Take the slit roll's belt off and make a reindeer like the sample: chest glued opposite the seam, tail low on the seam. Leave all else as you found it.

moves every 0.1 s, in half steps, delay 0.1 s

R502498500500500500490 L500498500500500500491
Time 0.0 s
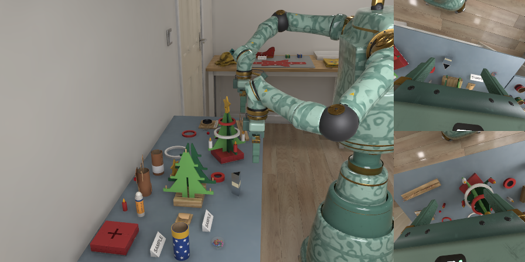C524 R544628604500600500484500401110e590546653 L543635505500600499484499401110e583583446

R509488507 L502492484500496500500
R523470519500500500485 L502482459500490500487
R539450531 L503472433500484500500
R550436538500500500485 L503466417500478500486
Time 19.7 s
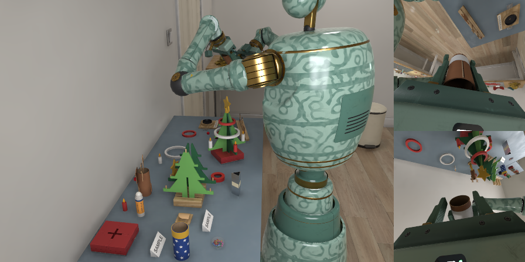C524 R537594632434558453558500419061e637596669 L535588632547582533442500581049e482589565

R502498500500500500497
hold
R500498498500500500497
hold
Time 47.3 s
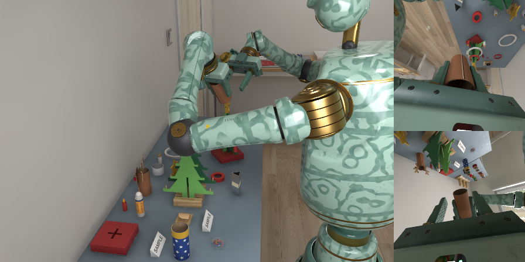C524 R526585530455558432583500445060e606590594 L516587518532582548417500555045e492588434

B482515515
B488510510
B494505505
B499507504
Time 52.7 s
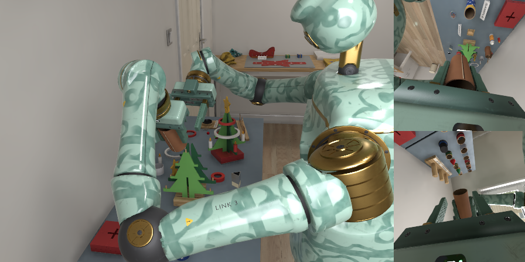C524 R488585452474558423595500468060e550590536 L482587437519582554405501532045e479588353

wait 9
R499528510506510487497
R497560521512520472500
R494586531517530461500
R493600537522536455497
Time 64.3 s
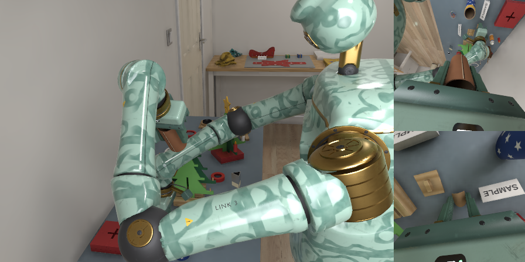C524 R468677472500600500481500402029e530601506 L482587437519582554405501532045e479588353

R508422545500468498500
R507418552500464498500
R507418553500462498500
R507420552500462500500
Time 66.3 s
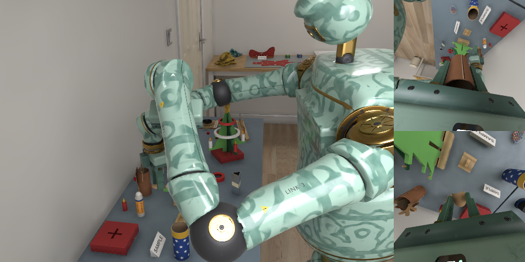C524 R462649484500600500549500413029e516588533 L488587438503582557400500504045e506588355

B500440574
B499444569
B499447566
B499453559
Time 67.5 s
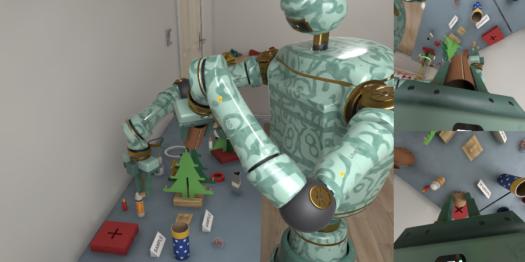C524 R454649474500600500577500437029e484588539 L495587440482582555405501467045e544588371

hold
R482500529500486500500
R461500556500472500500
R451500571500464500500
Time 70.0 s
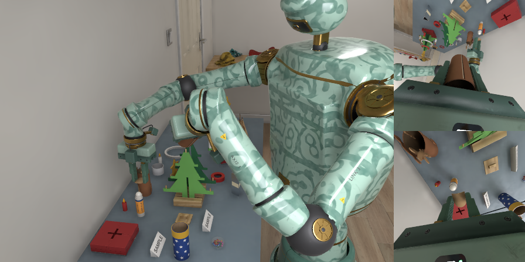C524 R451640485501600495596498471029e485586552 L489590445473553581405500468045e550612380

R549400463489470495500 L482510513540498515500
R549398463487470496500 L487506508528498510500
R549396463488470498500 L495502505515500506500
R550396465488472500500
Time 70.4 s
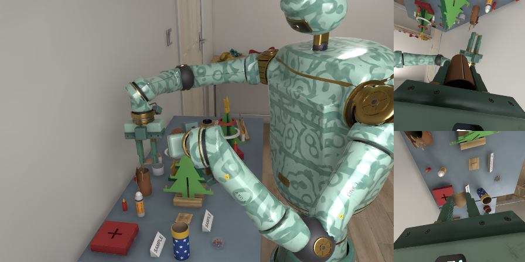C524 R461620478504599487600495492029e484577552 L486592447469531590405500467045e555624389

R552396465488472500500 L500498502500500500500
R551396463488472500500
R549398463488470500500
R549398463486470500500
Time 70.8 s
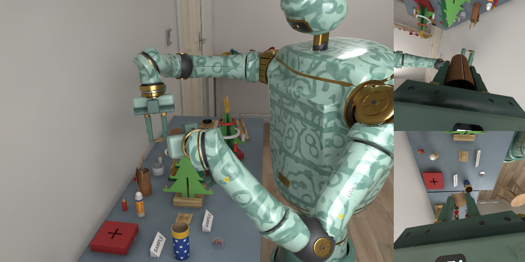C524 R470601471506598481599496510029e483569550 L486592447469531590405500467045e555624390

R547400463486472502500
R547404461486474504500
R544428450492482501500
R538452436494490501500
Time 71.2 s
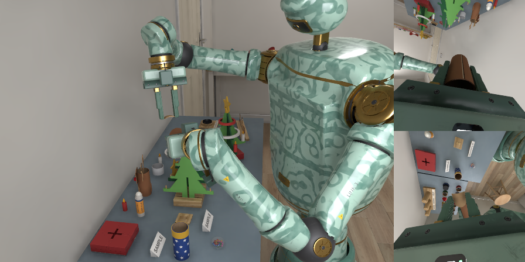C524 R480581463508596473595500530029e483558545 L486592447469531590405500467045e555624390

R528476442498496500500
R519490459
R509496481
hold
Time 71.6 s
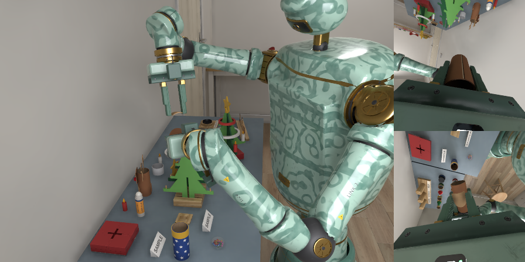C524 R485576453509596473595500532029e484553535 L486592447469531590405500467045e555624390

hold
R500500500
hold
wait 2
R502530498e494534501
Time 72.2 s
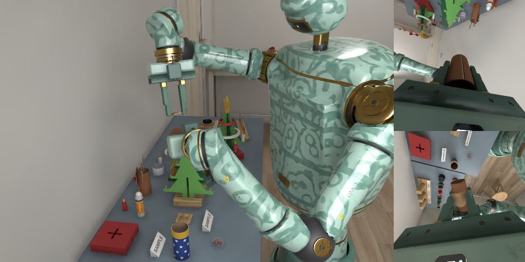C524 R485576452509596472595500532029e484553534 L486592447469531590405500467045e555624390

R503558495e492550497
R503556494
R503530495
R506512497
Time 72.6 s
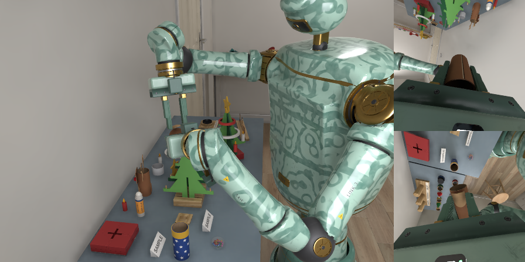C524 R485586451509596472595500532029e483560534 L486592447469531590405500467045e555624390

hold
hold
R500500500500498500507
hold
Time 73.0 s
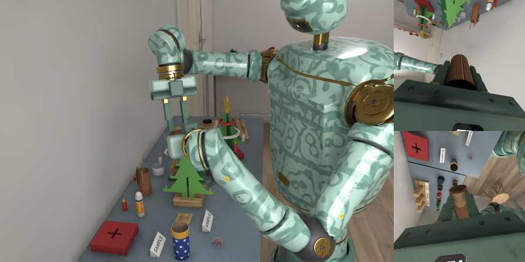C524 R485586451509596472595500533036e482561534 L486592447469531590405500467045e555624390

hold
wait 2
R501488504
R499478506
R499482504
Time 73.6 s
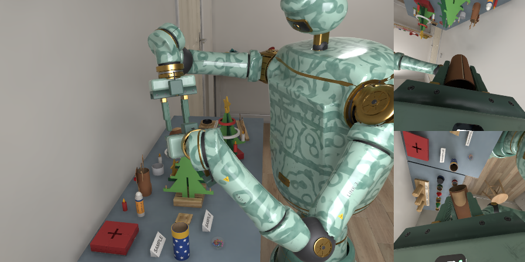C524 R485584452509596473594500533036e483559534 L486592447469531590405500467045e555624390

hold
hold
R502500502500500500497
hold
R502498502500500500497
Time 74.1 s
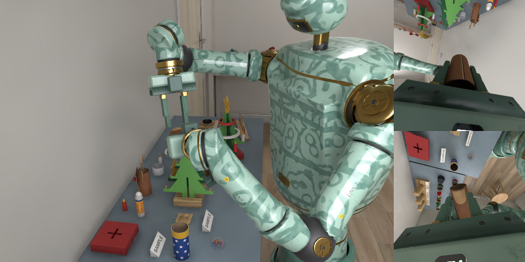C524 R485584452509596473594500533033e483559534 L486592447469531590405500467045e555624390

hold
R500498500500500500497
hold
R502500500498500500497
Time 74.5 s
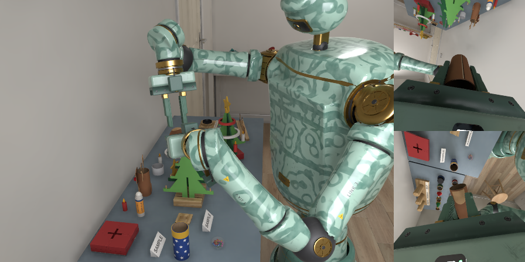C524 R485584452510596473594500533027e483559534 L486592447469531590405500467045e555624390

hold
R502500500500500500497
hold
R500498500500500500497
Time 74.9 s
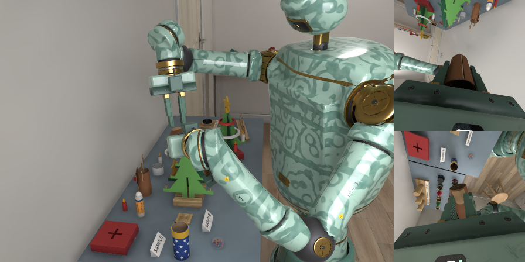C524 R485584452509596472594500533021e483559534 L486592447469531590405500467045e555624390

hold
R502498502500500500497
R502500502
R502500500500500500497
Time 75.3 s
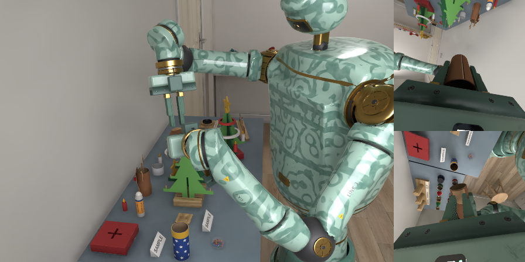C524 R485584452510596472594500533015e483559534 L486592447469531590405500467045e555624390

hold
R500498500500500500497
hold
R502498502500500500497
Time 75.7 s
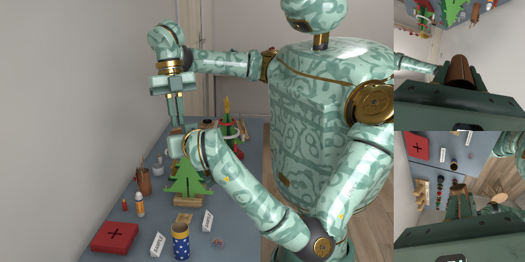C524 R485584452510596472594500533007e483559534 L486592447469531590405500467045e555624390

hold
R502500500
R500504498
R502508498
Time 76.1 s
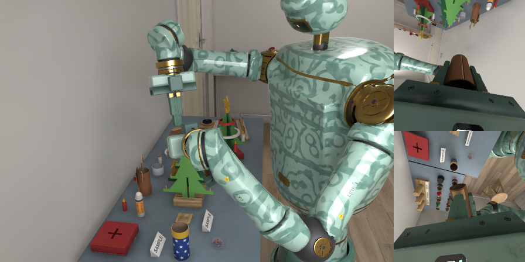C524 R485584452510596472594500533000e483559534 L486592447469531590405500467045e555624390

R502508498
R504508497
R502506500
hold
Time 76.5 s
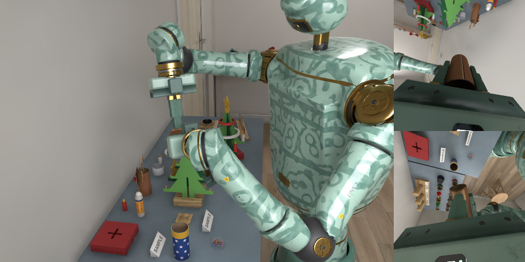C524 R485585451510596472594500533000e482560534 L486592447469532590405500468045e555624389

hold
R502502500
hold
hold
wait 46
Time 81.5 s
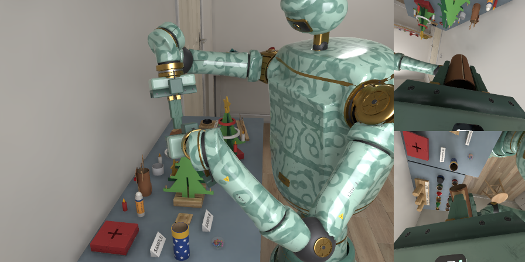C524 R485585451510595472594500533000e482560534 L486592447469532590405500468045e555624389

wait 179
R501488504
R497470510
R496444517
R495434519
R496454513 L502500500
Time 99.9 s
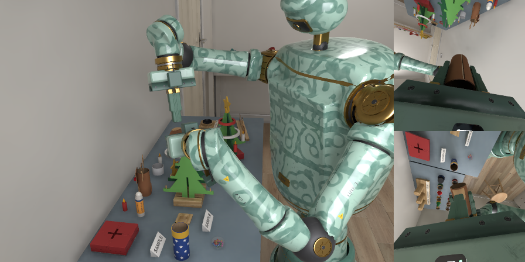C524 R485577454510596472594500533000e484553535 L486592447469531590405500468045e555624390

R499480506
hold
hold
B500500499
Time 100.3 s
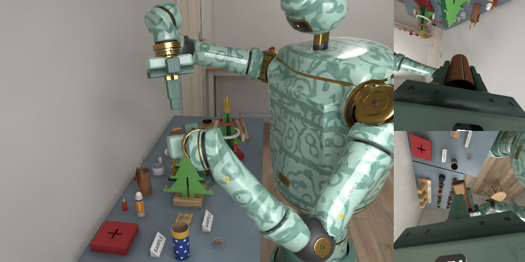C524 R484573455510596472594500533000e484551536 L486592447469531590405500467045e555624390

B500499492
B500496480
R500500502 B499494464
B499491450
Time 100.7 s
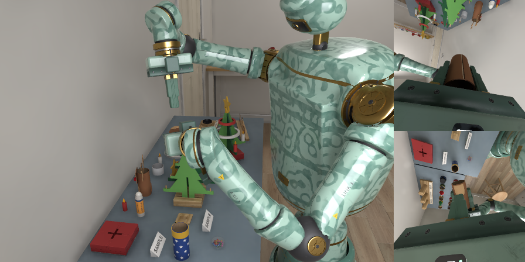C524 R482573462508596472596500528000e487551543 L483592454474531591404500473045e549624393

B499489439
B499488431
B498487426
B498487424
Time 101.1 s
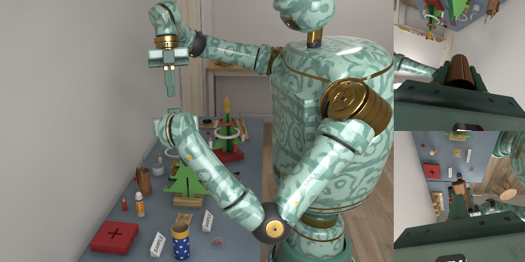C524 R479574489503596471600500509000e499552568 L479592481492531595400500492045e532624409

B498487426
B499488433
B499490442
B499492453
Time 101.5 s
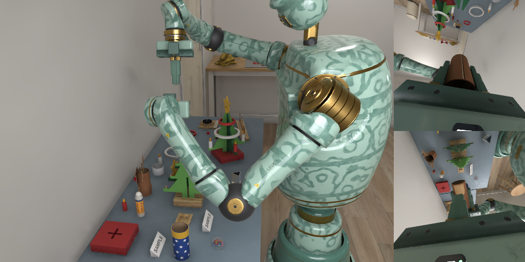C524 R481574517497595470599500489000e516552590 L479592510511531594401500511045e517624428

B499494465
B500496481
hold
hold
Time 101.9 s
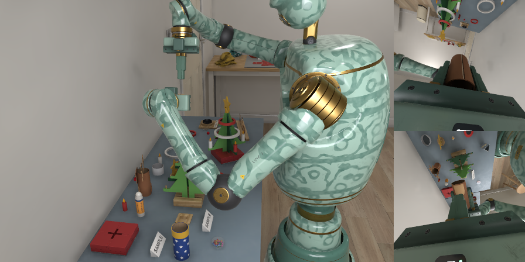C524 R484573527495595471598500482000e523552597 L481592520517531593402500518045e513624435

hold
hold
hold
hold
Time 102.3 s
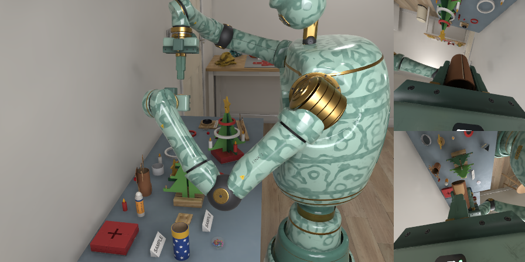C524 R484573526495596471598500483000e523552597 L481592519517531593402500518045e513624435

hold
R517506524502508500508
R533514552502514500513
R549522578502520500500
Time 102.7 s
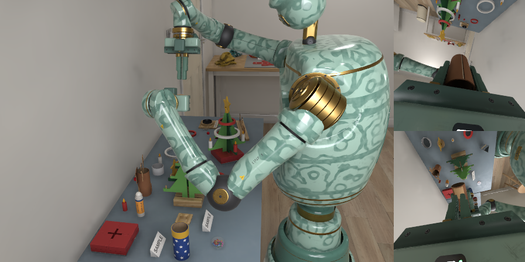C524 R486575531493596472597500478013e526552602 L481592519517531594402500518045e513624435

R557526589502524498508
R561528594504528497500
R561530594504528497509
R561530594504526497500
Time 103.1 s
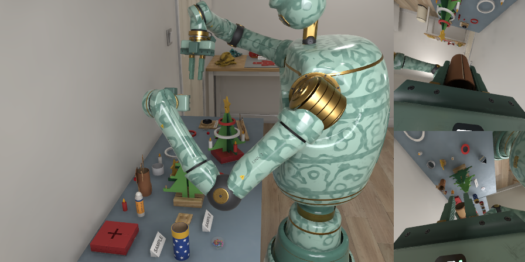C524 R497580548489596475592501462030e537554616 L481592519517531593402500518045e513624435

R562530596502526498508
R562528596502528498500
R561528594504528497508
R562528596504528497500
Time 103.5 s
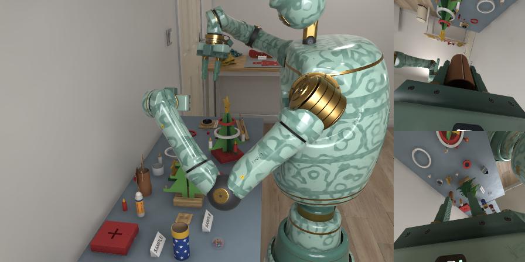C524 R509586568485597479583501444046e557558631 L481592519517531593402500518045e513624435

R560530597502526500508
R560532597502526500500
R562534596502528500508
R561538593502528500500
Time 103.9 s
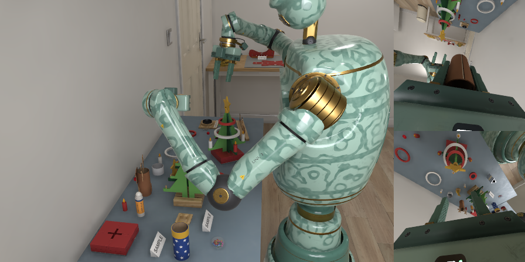C524 R523594590481597483569501428062e589565639 L481592519517531593402500518045e513624435

R559544589502528500508
R556554587500528500500
R554560583500528502505
R551568578500526502500
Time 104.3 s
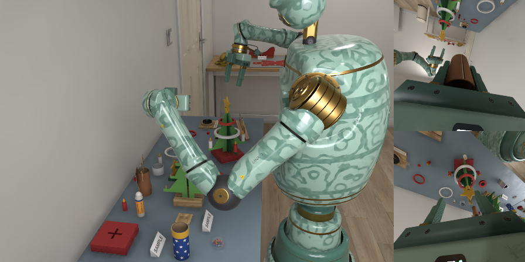C524 R534605608477596487553502415075e615568635 L481592519517531593402500518045e513624435

R546574572500526502500e586514466
R544582567500528502500e572518466
R541588563500528502500e560518467
R538594557500526502500e547518471
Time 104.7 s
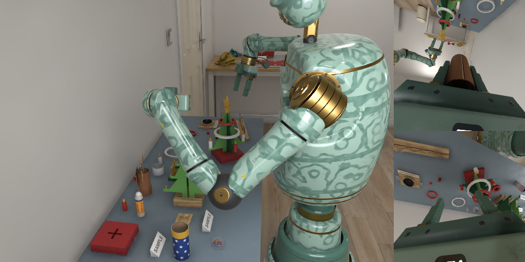C524 R543622622473596491535502407075e631571627 L481592519517531593402500518045e513624435

R534594554501526504500e537518475
R531594550499526504500e528520480
R533596548499528504500e522524483
R531596548499528504500e516528486
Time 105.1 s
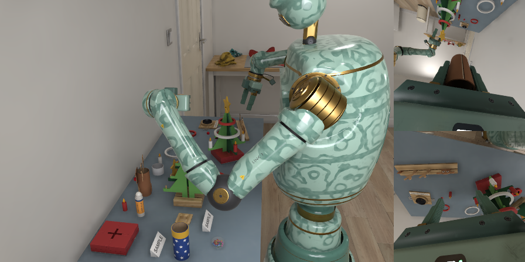C524 R550643633469595496517501401075e637575623 L481592519517531593402500518045e513624435

R529592547499526504500
R523574537499520504500
R515548524501514504500
R508522511
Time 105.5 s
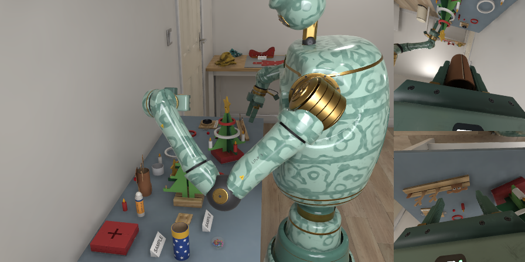C524 R555657641466594499503500400075e638579622 L481592519517531593402500518045e513624435

R503506504500502500500
hold
hold
hold
R480528501e476512515 Le502500500
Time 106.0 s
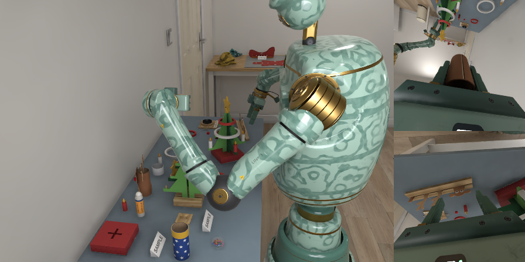C524 R555659642466594500501500400075e638579622 L481592519517531593402500518045e513624435

R462556503e444508536
R464558505e437492541
R480546503e450484531
R494524499e474490516
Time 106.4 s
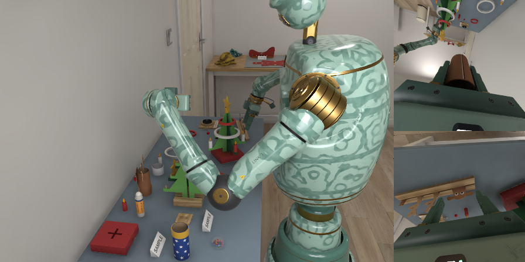C524 R549669642466594499501500400075e627579629 L481592519517531593402500518045e513624435

Re491496505
hold
R498498500500500500497
hold
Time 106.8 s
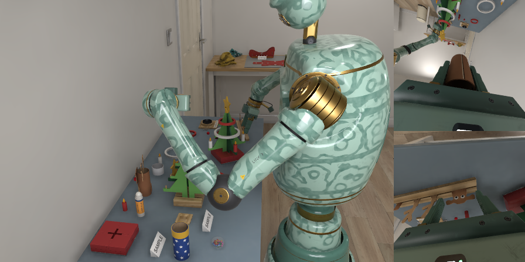C524 R548671642466594500501500400074e625578630 L481592519517531593402500518045e513624435

R500500500500500500497
hold
R502500498500500500497
hold
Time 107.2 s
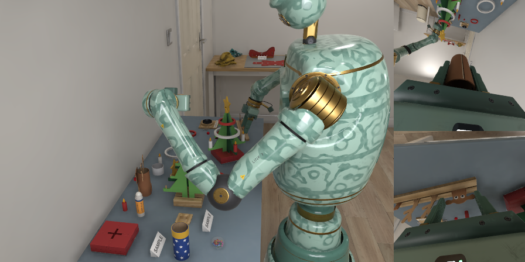C524 R548672642466594500501500400067e625578630 L481592519517531593402500518045e513624435

R502498500500500500497
hold
hold
hold
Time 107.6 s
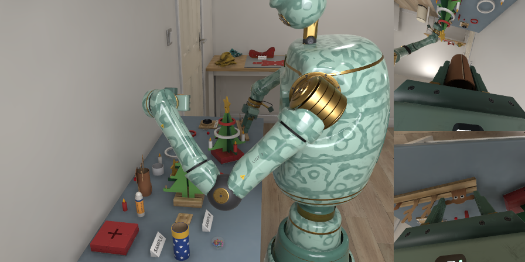C524 R548671642466594500501500400067e625578630 L481592519517531593402500518045e513624435

R498478500
R494456497e508480499 Le500502500
R467444482499502496500
R439442466499502490500
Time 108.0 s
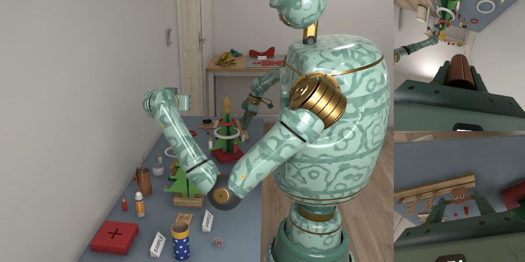C524 R546664641467594500500500400067e625575630 L481592519517531594402500518045e513624435

R422440458498504488500
R419440457496504488500
R421440454496504488500
R421440456498504488500
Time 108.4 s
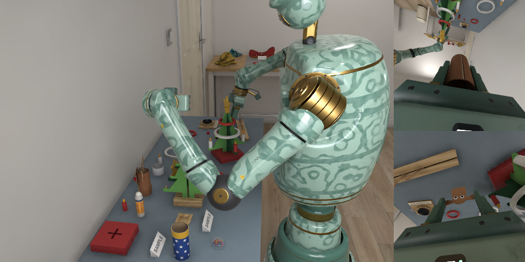C524 R532653633474597498498498400067e615573635 L481592519517531593402500518045e513624435

R419438457498504488500
R421440456497504490500
R423440456497504490500
R423438454498504488500
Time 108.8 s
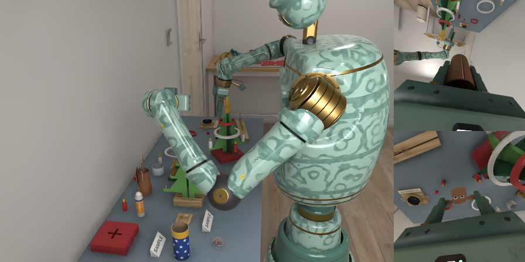C524 R513639623483599497494496400067e592570639 L481592519517531593402500518045e513624435

R424442450498504488500e396468494
R426444444499504490500
R436448434499504490500
R449458420498504488500
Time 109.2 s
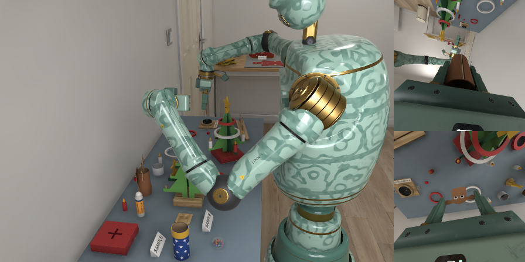C524 R498627611492600496491496400067e571563636 L481592519517531593402500518045e513624435

R465472406498504488500
R484486397499504490500
R510502396497504490500
R528516395497504490500
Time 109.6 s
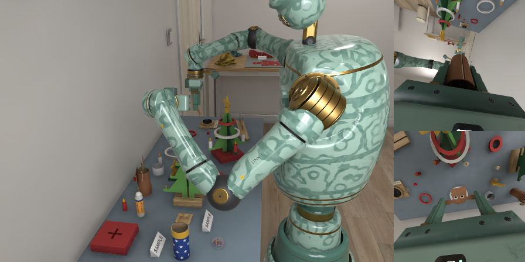C524 R494624590500600495488495401067e556559630 L481592519517531593402500518045e513624435

R539526400498504488500
R543530403498504488500
R547532405496504488500
R551534404496502488500
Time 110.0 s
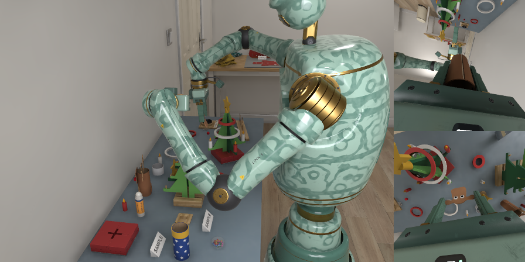C524 R502629572508600495485496401067e548558626 L481592519517531593402500518045e513624435

R550534406498502488500
R550532406498504488500
R549534404498504488500
R548532411497504490500
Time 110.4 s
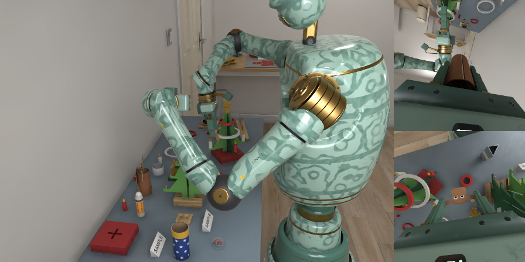C524 R513638550517598494482497402067e534560615 L481592519517531593402500518045e513624435

R539526428497504492500
R526516452497502494500
R513506476
hold
